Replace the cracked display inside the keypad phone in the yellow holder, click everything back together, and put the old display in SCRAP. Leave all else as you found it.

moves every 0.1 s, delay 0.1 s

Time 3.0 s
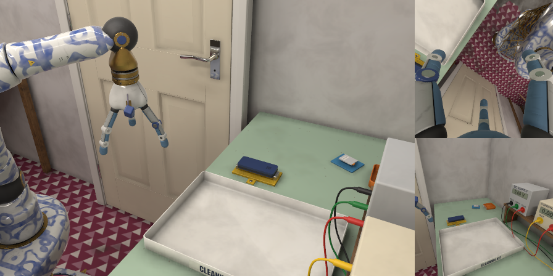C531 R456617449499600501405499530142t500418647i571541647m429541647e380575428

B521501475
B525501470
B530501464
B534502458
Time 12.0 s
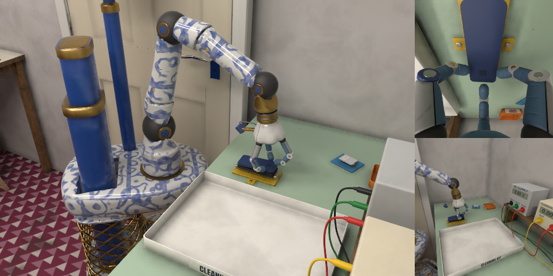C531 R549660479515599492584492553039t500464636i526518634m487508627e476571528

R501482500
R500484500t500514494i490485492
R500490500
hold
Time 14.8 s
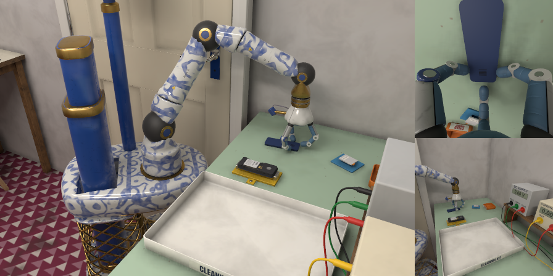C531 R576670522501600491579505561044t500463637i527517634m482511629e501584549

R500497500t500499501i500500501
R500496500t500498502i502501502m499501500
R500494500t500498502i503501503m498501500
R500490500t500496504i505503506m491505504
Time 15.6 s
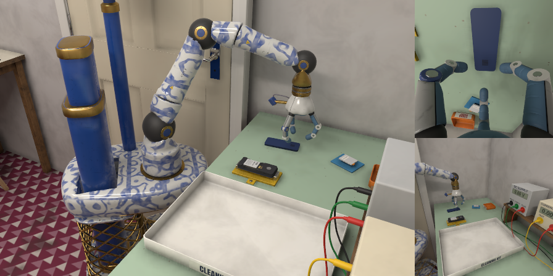C531 R576661521501600491579505561061t500459642i534520641m470518638e498581547

R464489464499503494500t500500499
R462497462499503494500t500501499
R460501461500503494500
R460502461500503494500
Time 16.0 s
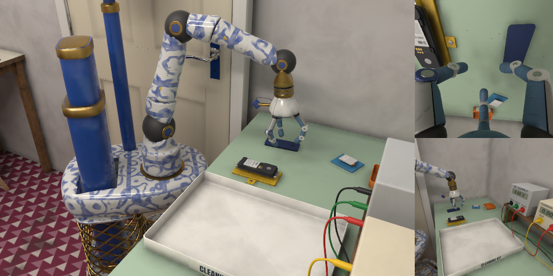C531 R560655506510599490582497558063t500460642i534520642m466519641e481573536

R461502461499502494500
R462502462499502494500
R467501468499503495500e456505462
R475501475499503497500e466507474
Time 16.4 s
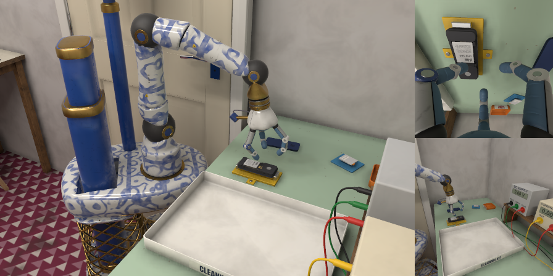C531 R544657490520598490583489555063t500460642i534520642m466519641e460570517

R486500486499501499500e483504488
hold
hold
hold
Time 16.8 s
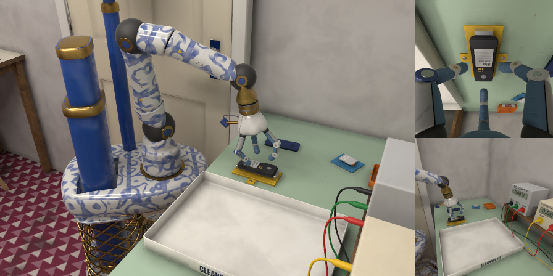C531 R539657485522597489583488554063t500460642i534520642m466519641e450572510

R500502500t500502498i498499497m502499497
R500505500t500506493i496498494m504498494
R500506500t500505494i496498494m504498494
R500505500i496498494m504498494
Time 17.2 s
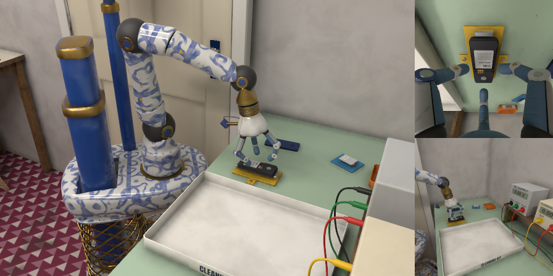C531 R539658485521597489584488554056t500464638i531518638m469518637e451572510

R500505500t500501498i496498496m503498496
R500506500
R500506500t500502498
R500505500t500503498
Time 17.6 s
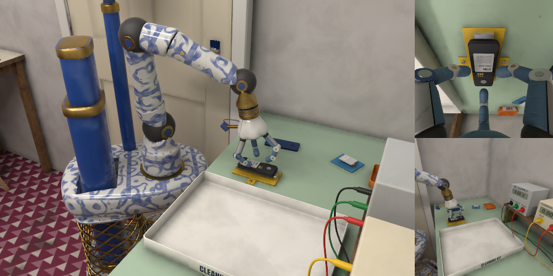C531 R539660485521597489584488554049t500466635i527516633m472516633e452571511

R500505500t500501501i498498499m503498499
R500506500t500503501i494496498m506497498
R500507500t500500499i500499500m500500501
R500506500t500501498i502501501m498501501
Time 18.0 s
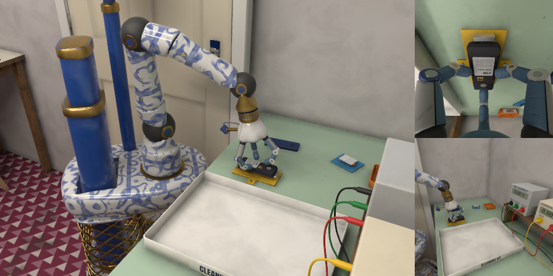C531 R539663485521597489584488554042t500469635i524514632m476514631e453571512

R500504500i503502501
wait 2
Rt500501500i498499500m503499500
Rt500507500i496498500m505498500
Rt500509500
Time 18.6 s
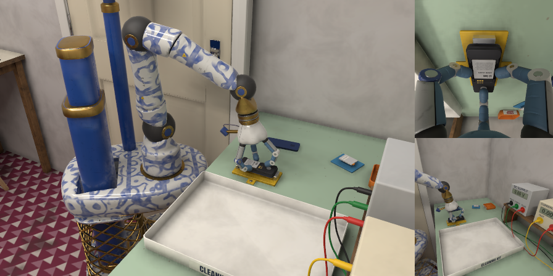C531 R539664485521597489584488554045t500469633i526515632m473515633e454571512

Rt500506500i496498500m504497500
Rt500500499i500499500m500499500
Rt500501498i497497498m502498498
Rt500503497i494495496m505497497
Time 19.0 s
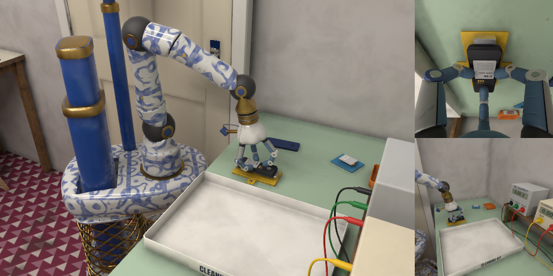C531 R539664485521597489584488554036t500474633i523514633m478513633e454571512

Rt500504498i494496497
Rt500505498
hold
hold
hold
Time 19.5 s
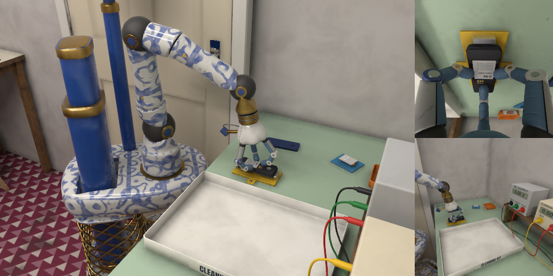C531 R539664485521597489583488554033t500473633i523514632m483510630e454571512

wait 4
R501499500
R501496500
R500491500t500504498i496495497m499501500
R500484500
R500481500t500505498m501500500
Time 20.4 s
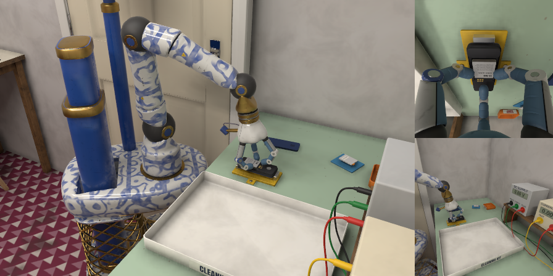C531 R539663485521597489583488554032t500473633i522514632m483510630e453571512

R500487500t500503499i498495498m499501501
Ri499496499m498501502
hold
Rm498501501
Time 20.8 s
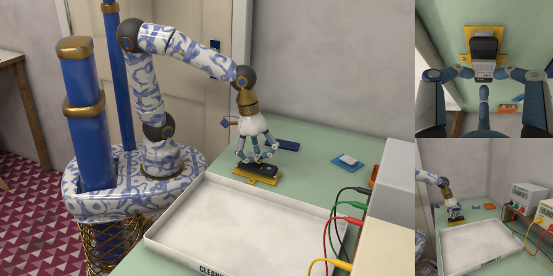C531 R539657485521597489583488554033t500473633i522514632m482511631e451572511

R502500501
R512499506499500498500
R524499512497500496500
R536499519496500495500
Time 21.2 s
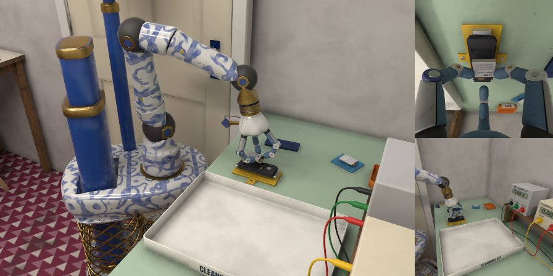C531 R540657485522597489583488554035t500473633i523514633m480511632e452571512

R546498524496500493500
R548499525496500492500
R545502524496500493500i497496498m501499499
R533514517497500495500i496495497
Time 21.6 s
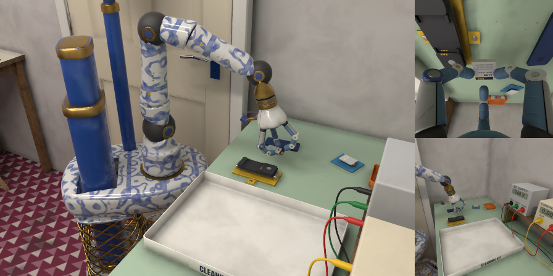C531 R556657493529594483583484554035t500473633i523514633m480512632e466570523

R519525510499500496500t500504498m502499499
R507528503i495495497m502499499
R501525500m502499499
R500518500i495494497
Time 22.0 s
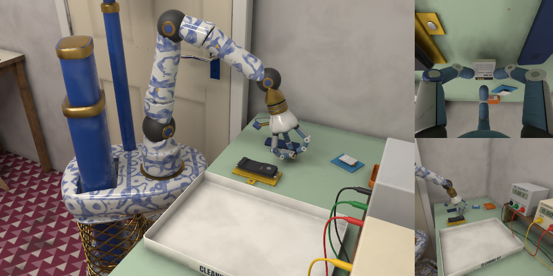C531 R568665499535591480582481554034t500473633i523514633m482511631e477571533

R500511500500500500500
R500505500t500503498i497495498m499501500
Ri499496498m498501501
R499501500t500502499i499496499
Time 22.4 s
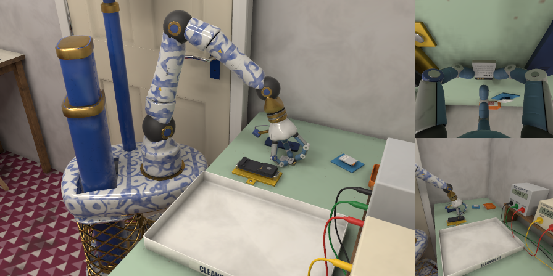C531 R569671499535591480582481554033t500473633i522514632m483510630e480572535

Rt500503499i498495499
Ri498496499
Rt500501500i499499500m501500500
R500500500t500499500i501500500m500500499
Rt500498500i501501500m499501500
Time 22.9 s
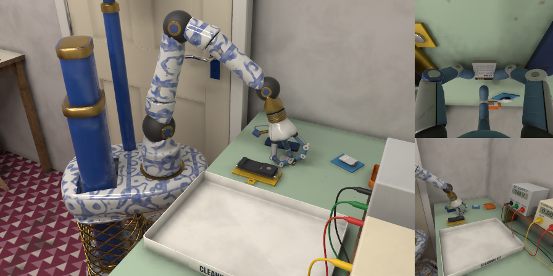C531 R568671499535591480582481554034t500473633i523514632m481511631e480572535

Rt500497500i503501500m498501500
Rt500497500i503502500m497502500
Rt500497500
Rt500497500i503501500
hold
Ri501499501m496502502
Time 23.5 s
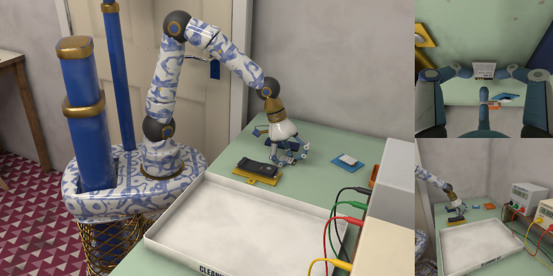C531 R569671499535591480582481554041t500469632i525516632m478513631e480572535

Rt500500501i499498500m498501501
R500498500t500502500i496496499m501499500
R500496500t500503500i495496498m504497499
R500490500t500503499m504498498
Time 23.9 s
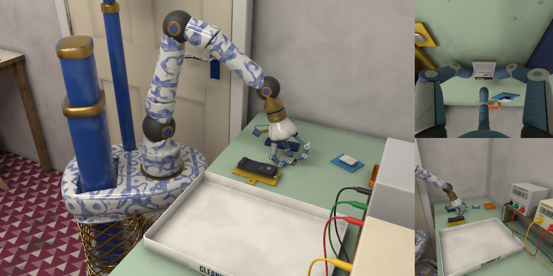C531 R568670499535591480582481554040t500470632i524514632m477513631e480572535

R500483500t500500501i503502501m496502501
R499470498t500499501m495503502
R495462493501500502500
R484470482503500505500t500499500i502501501
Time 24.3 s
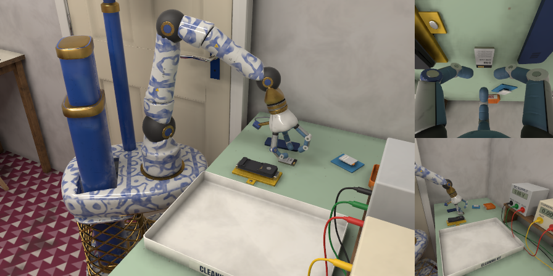C531 R568661499535591480582481554041t500471633i525514632m476514632e475571532

R474486470505500509500
R469496463506500511500
R470500464506500511500
R475502470505500509500
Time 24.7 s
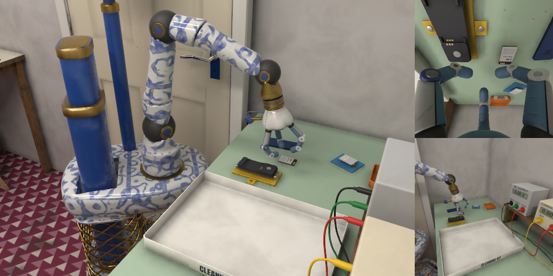C531 R559655489525596486583486554043t500470633i526515633m475515633e471570527

R481502478504500507500e514503506
R490501488502500504500e510502505
R497500496e504501503
hold
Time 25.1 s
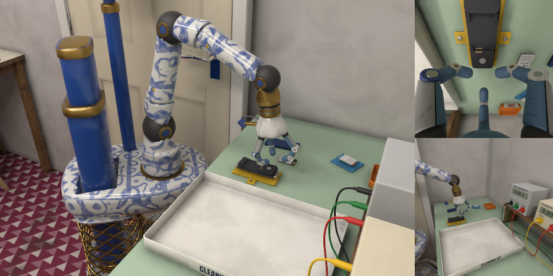C531 R550656479516598492584491553043t500470633i526515633m475515633e476571528

hold
R500502500t500498500i502501500m498501500
R500505500t500494504i507504506m493504506
R500507500t500491508i509505509m491505509
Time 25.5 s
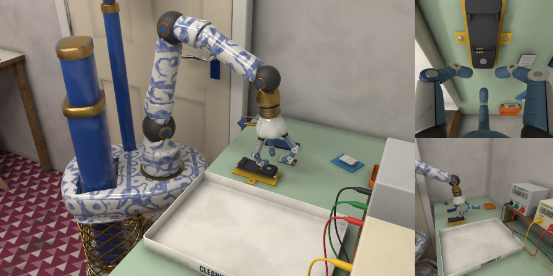C531 R550656479515598492584491553044t500470633i526515633m474515633e476571528

R500507500t500492508i507504508
R500506500
R500506500t500498502
R500506500t500499501
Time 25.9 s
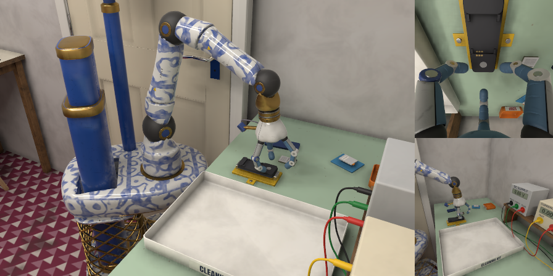C531 R550659479515598492584491553063t500461641i535520641m465520641e478571529

R500506500
R500506500
R500507499
R500507499
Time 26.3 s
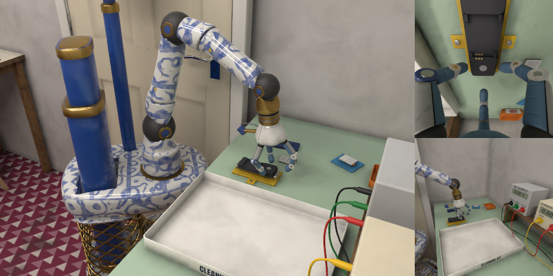C531 R550662479515598492584491553064t500460642i535520642m465520642e479572529

R500507500
hold
R500502500
hold
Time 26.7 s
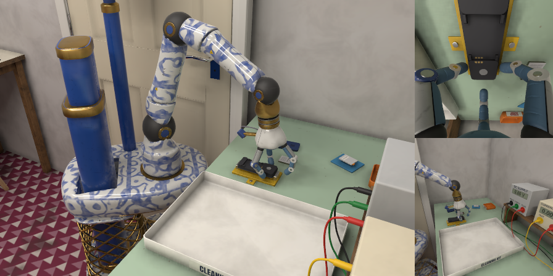C531 R550664479515598492584491553064t500460642i535520642m465520642e481572530

hold
Rt500502498i497498497m503498497
Rt500507494i492496491m508496491
R500501500t500513491i489494492m511494492
Ri490494494m510495494
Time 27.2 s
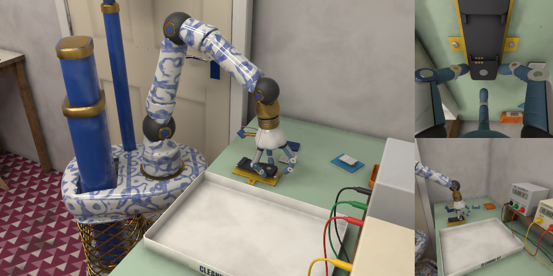C531 R550664479515598492584491553053t500464639i530517636m471517636e481572530

Rt500502501i502501502m509495498
Rt500494505m505497499
Rm505497500
Rt500503498i496497498m503498498
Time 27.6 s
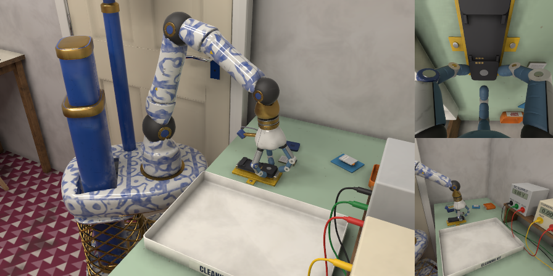C531 R550664478515598492584491553046t500465639i530518637m480512633e481572530

Rt500509494i492494494m505497497
Rt500510493i491494493m505497496
Ri492494494m505497497
Ri491493494m504497498
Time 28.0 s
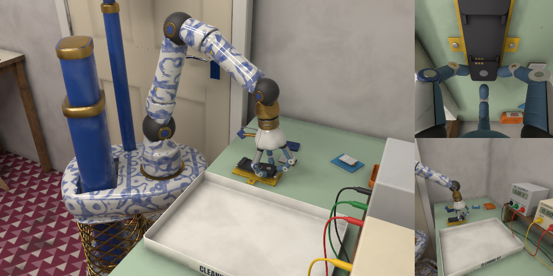C531 R550665479515598492584491553041t500466637i528518635m484509630e481572530

Rt500508497i490492494m503498499
Rm503498499
Rt500509496i489491493
hold
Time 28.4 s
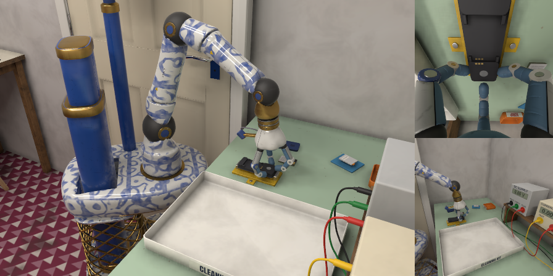C531 R550665479515598492584491553038t500465636i528518634m489506628e481572530

Rt500511496i487490493m502499499
hold
Rt500512495i486489491m503498498
R501498500
R501497500t500513494i484488490m503499498
R500496500
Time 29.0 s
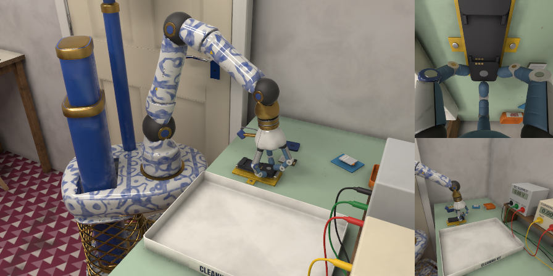C531 R550665479515598492584491553035t500465636i528518634m492504626e481572530

R500497501t500514493i485486490m502499498
R500498501
R500498500t500512495i493484494m499500501
R500497499t500508496i499486497m494503504
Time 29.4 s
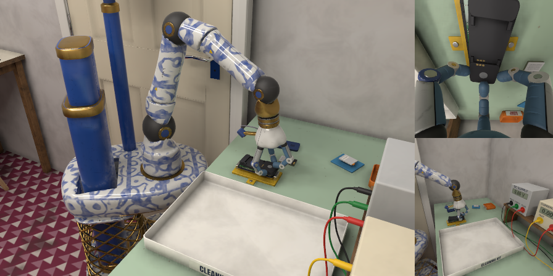C531 R550664479515598492584491553032t500466636i522522632m494504624e480572530

R500496500i500486497
R500495500t500509496
R500490500i495487495m499501500
R500485500t500511496i491487494m502499499
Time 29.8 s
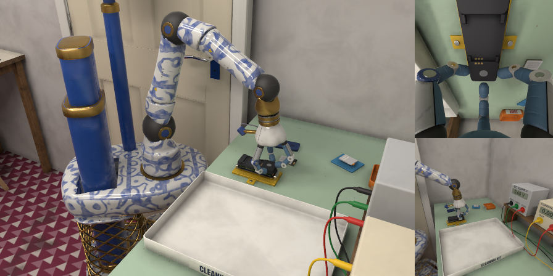C531 R550662479515598492584491553037t500465636i527519633m489506628e479572529

R500483500t500512495i489486492m504498497
R500484500t500514494i487485491m505497497
R500490500t500516493i485483490m505497496
Rt500517492i484482488m505497496
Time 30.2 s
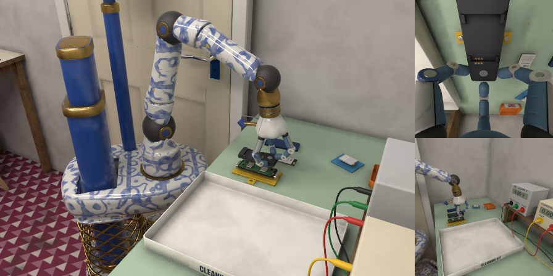C531 R550656479515598492584491553035t500465636i527519633m492505626e476571528

Rm503498498
Ri487481489
R502500499t500513494i493483493m496502504
R511499494t500508497i499487497m491505507
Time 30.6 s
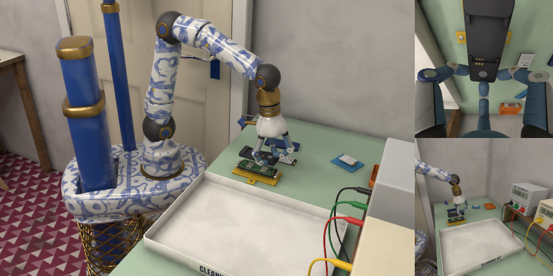C531 R550655479515598492584491553031t500465636i524520633m496502623e476571528

R523498488499499501500t500506497i501490498m490506507
R536499481t500506497i500491498
R544499477499499501500
R548499475499498501500t500507497i495492497m499500500
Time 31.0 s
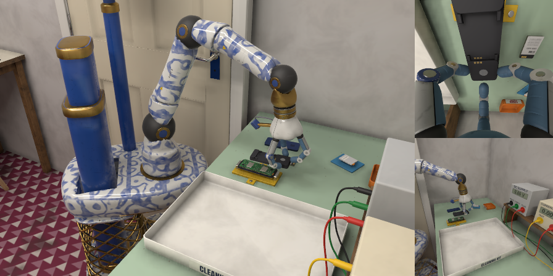C531 R559654474514599491584493554040t500465636i529517633m487507630e490575531

R547500475499498500500i493492497m501499499
R542507477499498499500t500508497i492492496e542529485
R533515482499499499500m502499498
R519522490i492491495
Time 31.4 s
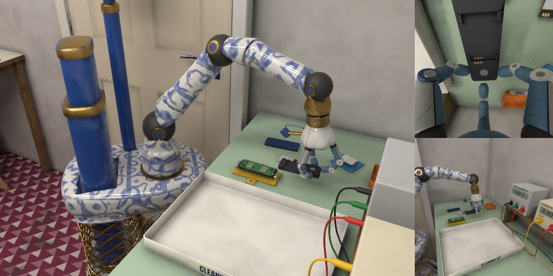C531 R580656463513599490583495556040t500465636i529518634m487507629e512588526

R507526496499500499500
R501526500
R500524501
R500517500
